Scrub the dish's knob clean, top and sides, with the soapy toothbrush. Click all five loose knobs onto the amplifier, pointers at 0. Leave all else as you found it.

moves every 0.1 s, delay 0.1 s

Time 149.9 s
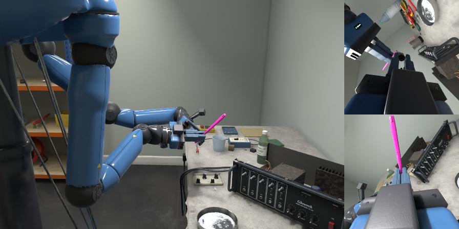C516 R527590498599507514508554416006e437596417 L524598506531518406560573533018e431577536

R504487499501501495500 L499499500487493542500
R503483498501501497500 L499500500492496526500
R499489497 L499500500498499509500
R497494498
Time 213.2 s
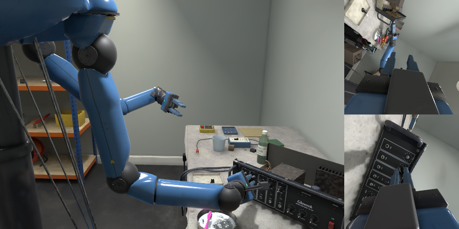C516 R569626480552521583460421545013e460598437 L509583564553517417534406502034e419576559

R500500502
R499501502
R498502502
R498502502501501499500
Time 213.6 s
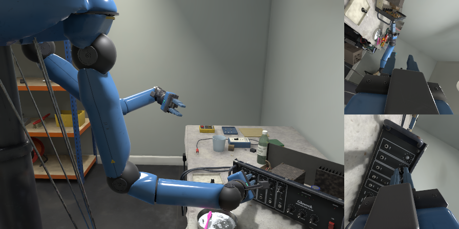C516 R570626481552521583460421546013e461598437 L509583564553517417534406502034e419576559

R498503503503505496500
R497503503505511494500
R497502502506513493500
R498502502507513493500
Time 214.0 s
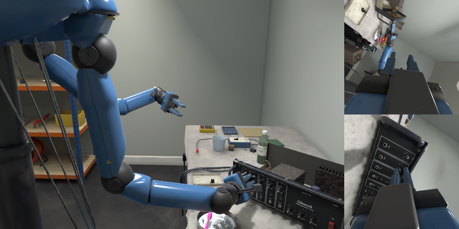C516 R569626482564511576459421546013e456598438 L509583564553517417534406502034e419576559

R499501502506510494500
R500501501504507496500
R500500500502504498500
hold
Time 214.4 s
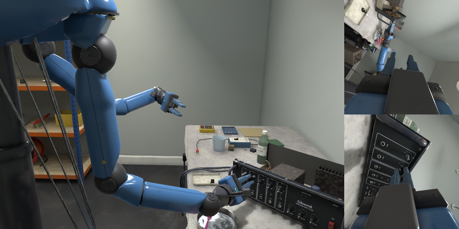C516 R569626482574500567460420545013e451599438 L509583564553517417534406502034e419576559

hold
R503500503
R506500506
R507500507
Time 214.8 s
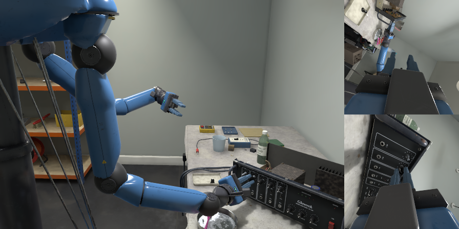C516 R570626483575500566460420545013e451599438 L509583564553517417534406502034e419576559

R507500507
R508500507
R509500508
R509500508
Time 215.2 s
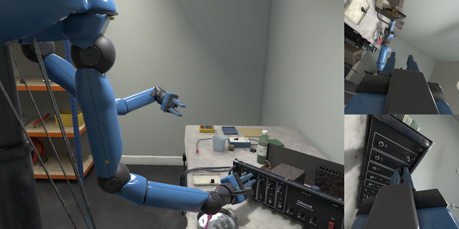C516 R572626484575500566460420545013e453599438 L509583563552517417534406502034e419576559

R509500507
R505500504
R502500501
R499500499
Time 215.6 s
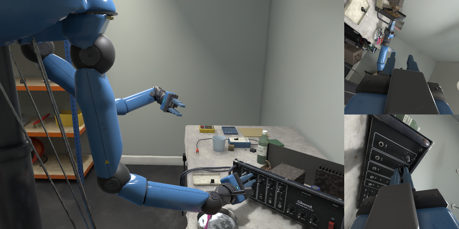C516 R572626484575500566460420545013e454599438 L509583563553517417534406502034e419576559

R497500498
R496500498
hold
hold
R496500499500499500510
